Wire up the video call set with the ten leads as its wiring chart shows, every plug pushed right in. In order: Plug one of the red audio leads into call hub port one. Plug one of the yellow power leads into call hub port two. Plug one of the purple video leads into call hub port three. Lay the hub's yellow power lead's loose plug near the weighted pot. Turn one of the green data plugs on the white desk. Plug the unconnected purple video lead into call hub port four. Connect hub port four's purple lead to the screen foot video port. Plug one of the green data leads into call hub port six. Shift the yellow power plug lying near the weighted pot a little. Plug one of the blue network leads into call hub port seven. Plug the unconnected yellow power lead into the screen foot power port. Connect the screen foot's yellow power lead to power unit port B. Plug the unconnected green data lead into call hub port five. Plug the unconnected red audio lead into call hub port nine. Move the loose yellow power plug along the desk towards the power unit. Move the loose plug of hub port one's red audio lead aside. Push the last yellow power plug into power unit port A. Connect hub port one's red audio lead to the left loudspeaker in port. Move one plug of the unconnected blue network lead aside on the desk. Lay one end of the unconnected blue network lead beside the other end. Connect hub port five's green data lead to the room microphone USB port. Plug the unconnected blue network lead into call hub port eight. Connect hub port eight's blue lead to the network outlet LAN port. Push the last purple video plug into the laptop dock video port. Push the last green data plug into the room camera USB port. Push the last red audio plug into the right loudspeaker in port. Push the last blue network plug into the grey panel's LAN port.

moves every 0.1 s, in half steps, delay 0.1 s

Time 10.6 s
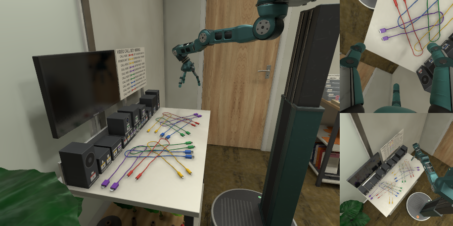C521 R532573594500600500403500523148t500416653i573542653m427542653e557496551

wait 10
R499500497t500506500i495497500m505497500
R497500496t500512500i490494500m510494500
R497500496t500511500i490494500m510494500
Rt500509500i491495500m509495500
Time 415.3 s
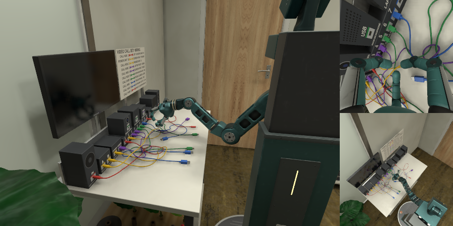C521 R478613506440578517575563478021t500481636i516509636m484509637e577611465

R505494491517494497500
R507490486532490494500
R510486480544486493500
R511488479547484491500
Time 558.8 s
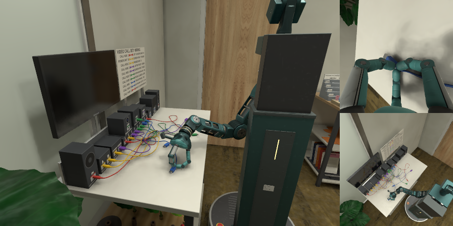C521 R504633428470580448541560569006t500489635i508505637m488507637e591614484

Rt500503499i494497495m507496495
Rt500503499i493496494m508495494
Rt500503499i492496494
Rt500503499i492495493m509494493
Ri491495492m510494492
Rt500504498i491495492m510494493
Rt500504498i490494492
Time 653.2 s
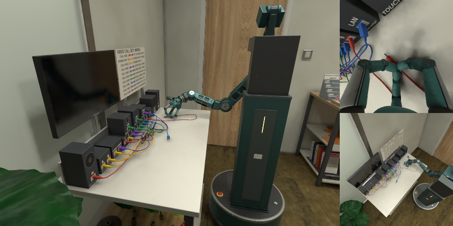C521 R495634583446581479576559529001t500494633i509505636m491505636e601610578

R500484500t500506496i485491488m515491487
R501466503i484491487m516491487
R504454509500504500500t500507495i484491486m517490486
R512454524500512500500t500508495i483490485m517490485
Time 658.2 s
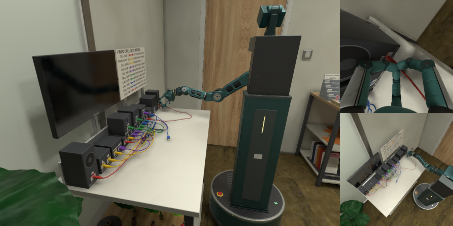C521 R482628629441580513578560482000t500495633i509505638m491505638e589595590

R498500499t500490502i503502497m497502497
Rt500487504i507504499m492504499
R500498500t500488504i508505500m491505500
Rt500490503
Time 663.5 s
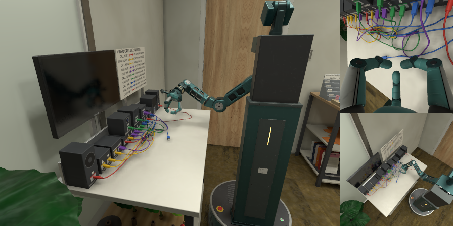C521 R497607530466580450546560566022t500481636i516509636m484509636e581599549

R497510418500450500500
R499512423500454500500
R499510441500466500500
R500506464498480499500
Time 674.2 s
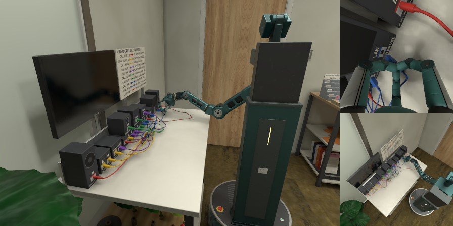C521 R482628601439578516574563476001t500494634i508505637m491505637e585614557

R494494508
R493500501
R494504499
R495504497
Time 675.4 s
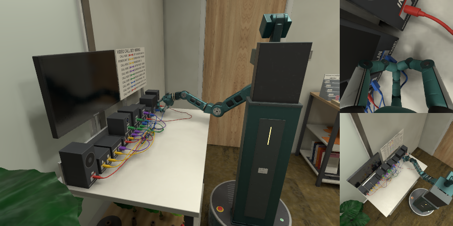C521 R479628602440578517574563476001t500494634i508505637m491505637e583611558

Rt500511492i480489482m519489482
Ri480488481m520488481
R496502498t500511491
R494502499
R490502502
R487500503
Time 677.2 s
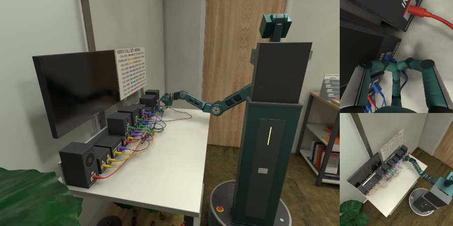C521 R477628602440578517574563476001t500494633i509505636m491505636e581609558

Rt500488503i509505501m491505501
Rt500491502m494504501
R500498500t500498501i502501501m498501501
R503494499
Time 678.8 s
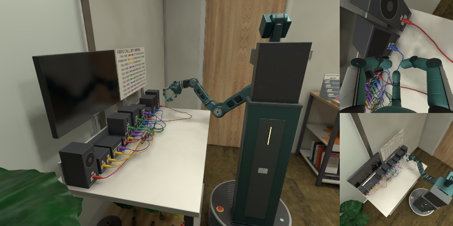C521 R494604599440578517574563476022t500481637i516509637m483510637e585613559

hold
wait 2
R511494497500496500500t500495500i505503500m496503500
R523488489500492500500t500489500i510506500m491505500
R543478482500488500500t500489500m491505500
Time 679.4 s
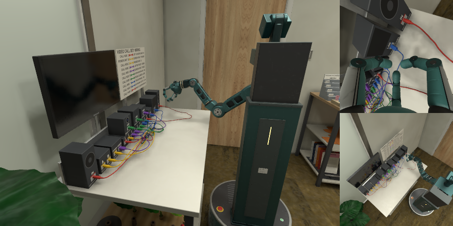C521 R494604598440578517574563477024t500480637i517510637m483510637e586613559

R557470475500482500500
R566466471498478499500
R569464470498478499500
R569466470498478499500
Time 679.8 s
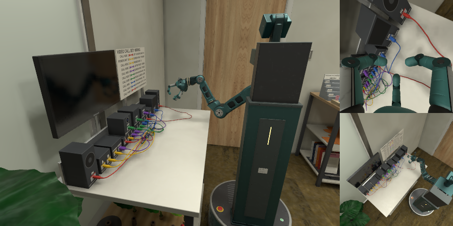C521 R506598593438578509576563486044t500469637i526515637m474515637e590615561

R564468472499478497500
R547476479499484497500
R529484488500490500500
R514492494
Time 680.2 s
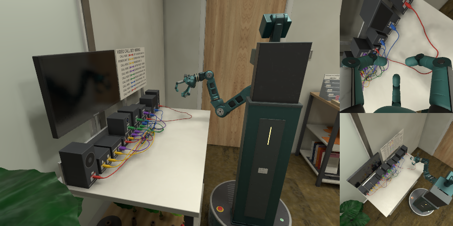C521 R519591587437578500578563497045t500469637i526515637m474515637e593615566

R504498497498498499500
hold
hold
hold
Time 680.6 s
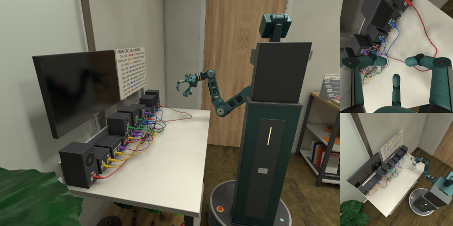C521 R521590586437578499578563499045t500469637i526515637m474515637e594615567

hold
hold
hold
hold
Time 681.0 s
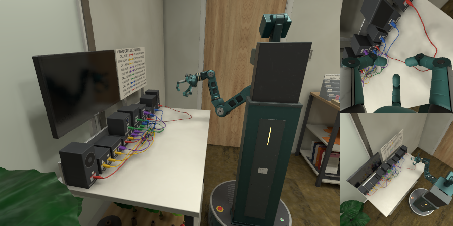C521 R521590586437578498578563498045t500469637i526515637m474515637e593615567

hold
hold
hold
hold
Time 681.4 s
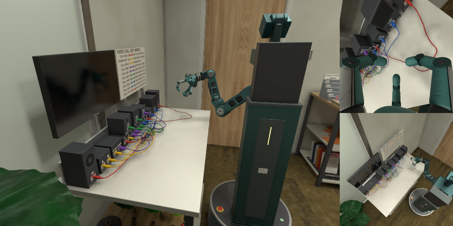C521 R521590586437578499578563498045t500469637i526515637m474515637e593615567

done
